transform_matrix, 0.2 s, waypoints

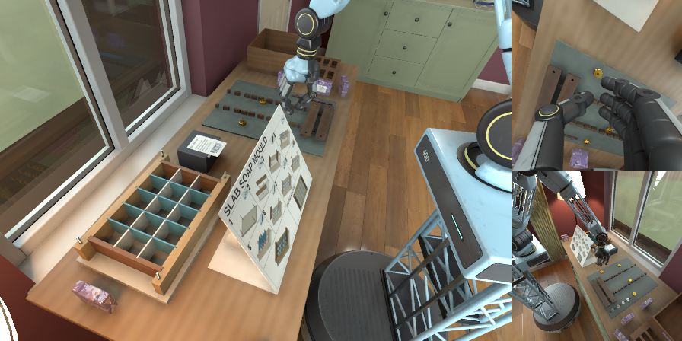R 487 -392 167, 4 0 -100, 98 21 4, 9, tips 0 -17 175, 30 15 178, 0 16 178, -30 15 178. Base. Camera 549 500 726, 4 -70 -72, -99 -12 6
matrix: -0.208 0.977 0.042 0.487 0.978 0.208 0.005 -0.392 -0.004 0.042 -0.999 0.167; gripper: 0.009; thumb: 0.000 -0.017 0.175; index: 0.030 0.015 0.178; middle: 0.000 0.016 0.178; ring: -0.030 0.015 0.178
base: 0.000 0.000 0.000

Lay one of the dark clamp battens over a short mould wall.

matrix: -0.087 0.996 0.031 0.438 0.996 0.087 -0.004 -0.425 -0.007 0.031 -1.000 0.163; gripper: 0.010; middle: 0.000 0.015 0.178
